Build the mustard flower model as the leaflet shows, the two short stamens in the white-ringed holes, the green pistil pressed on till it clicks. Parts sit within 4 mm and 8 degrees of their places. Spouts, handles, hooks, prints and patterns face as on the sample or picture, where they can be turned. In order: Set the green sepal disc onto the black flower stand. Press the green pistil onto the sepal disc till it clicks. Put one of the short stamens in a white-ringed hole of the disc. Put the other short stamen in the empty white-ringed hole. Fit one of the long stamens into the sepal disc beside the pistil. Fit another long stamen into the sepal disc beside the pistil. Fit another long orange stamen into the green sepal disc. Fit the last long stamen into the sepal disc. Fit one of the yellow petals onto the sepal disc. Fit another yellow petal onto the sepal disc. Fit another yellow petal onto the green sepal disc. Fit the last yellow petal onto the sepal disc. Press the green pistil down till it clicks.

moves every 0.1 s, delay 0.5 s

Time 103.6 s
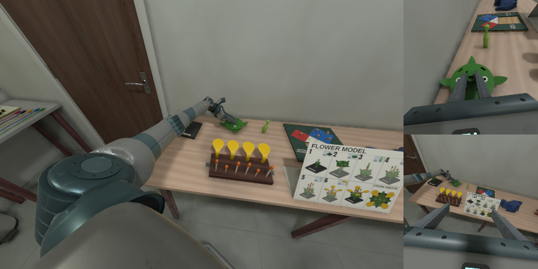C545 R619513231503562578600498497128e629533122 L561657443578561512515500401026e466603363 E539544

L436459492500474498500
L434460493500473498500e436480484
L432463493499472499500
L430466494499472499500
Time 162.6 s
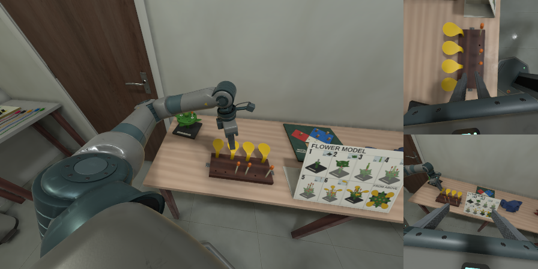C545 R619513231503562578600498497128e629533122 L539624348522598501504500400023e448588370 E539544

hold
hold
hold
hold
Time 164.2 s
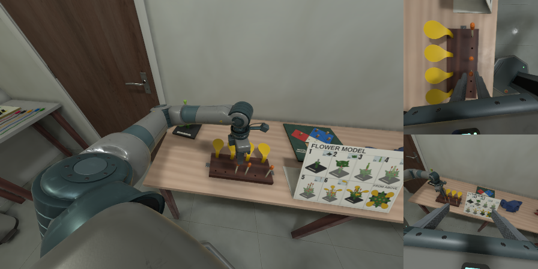C545 R619513231503562578600498497128e629533123 L545635341517599501504500400023e457592368 E539544

L503521500
L502516500
hold
hold
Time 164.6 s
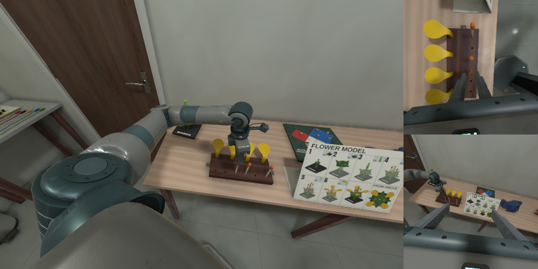C545 R619513231503562578600498497128e629533123 L546636341517599501504500400028e457593368 E539544

L499500499
hold
hold
hold
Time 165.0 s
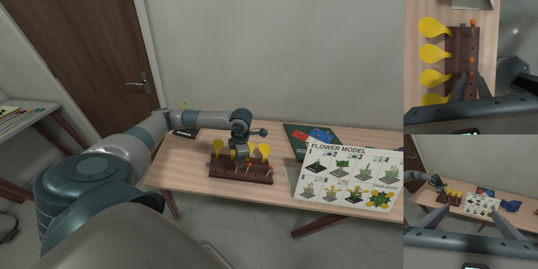C545 R619513231503562578600498497128e629533123 L547642341517599501504500400028e457596367 E539544

L499499500500500500472
L499498499
hold
L499496499
L498491499
L498484499
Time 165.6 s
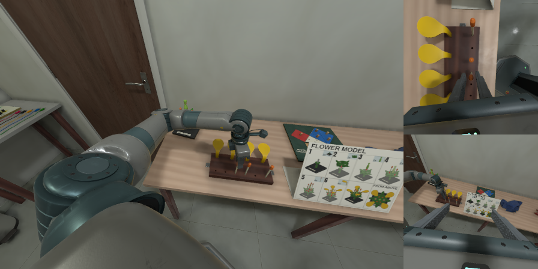C545 R619513231503562578600498497128e629533123 L547643341517599501504500400028e457596367 E539544

L498476500
L498470501
L496466508500499500500
L492465518500498500500
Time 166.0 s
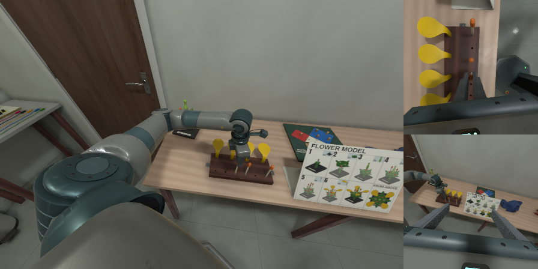C545 R619513231503562578600498497128e629533123 L547643341517599501504500400013e457596367 E539544

L485468535500496500500
L478473550500494500500
L473477561500493500500
L471479565500493500500
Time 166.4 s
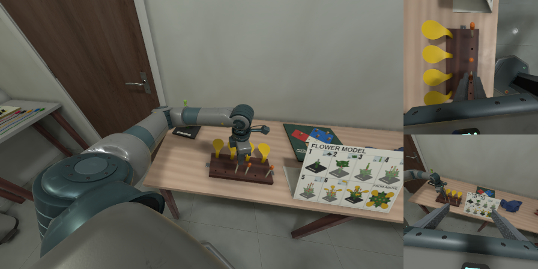C545 R619513231503562578600498497128e629533123 L547637341517599501504500400013e458593368 E539544

L471480567500492500500
L471480567501492500500
L470480567501492500500
L469481566501492500500
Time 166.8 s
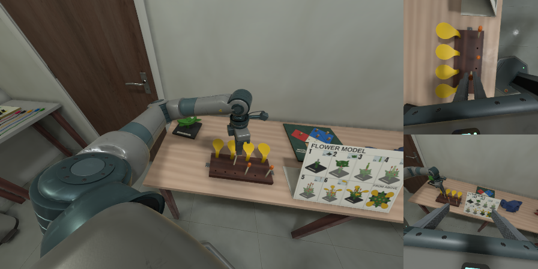C545 R619513231503562578600498497128e629533123 L543627349517599501508500400013e454587370 E539544

L467481566501492499500
L465483565501491500500
L462484564501491500500
L460485563501491500500
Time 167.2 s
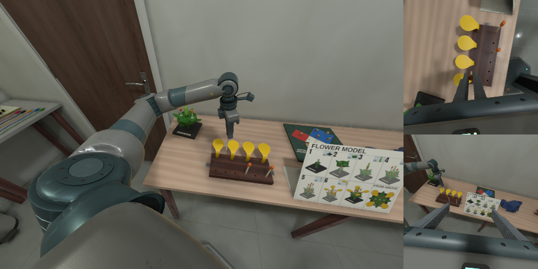C545 R619513231503562578600498497128e630533122 L535620370517599502516499401013e443581371 E539544

L457486561501491500500
L454487559501491500500
L451490557501490500500
L449491555501490500500
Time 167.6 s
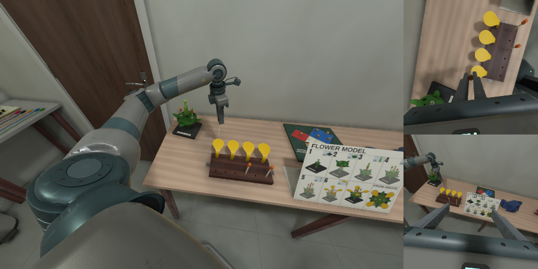C545 R619513231503562578600498497128e630533122 L525615391517599504524499403013e435576370 E539544

L447493554501490500500
L446494552501490500500
L447497550501490500500
L450500545501490500500
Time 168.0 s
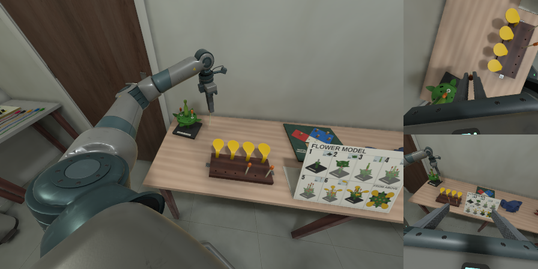C545 R619512231503562578600498497128e630533122 L510610412516599505535499406013e428571369 E539544

L462508534
L475514522501495501500
L487514510
hold
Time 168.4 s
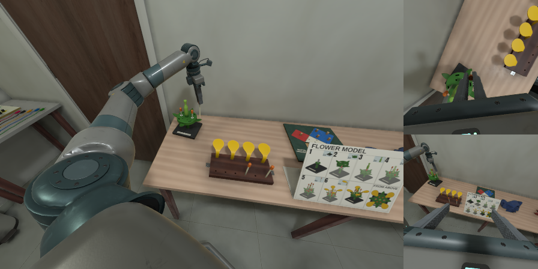C545 R619512231503562578600498497128e630533122 L496608428516598507543499410013e425568369 E539544

hold
hold
hold
hold
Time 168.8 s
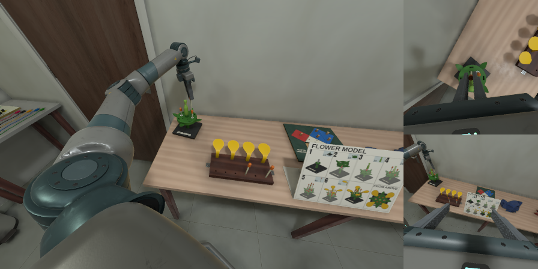C545 R619512231503562578600498497128e630533122 L483610440515598508551499414013e424567368 E539544

hold
hold
L500499499
L501499498
hold
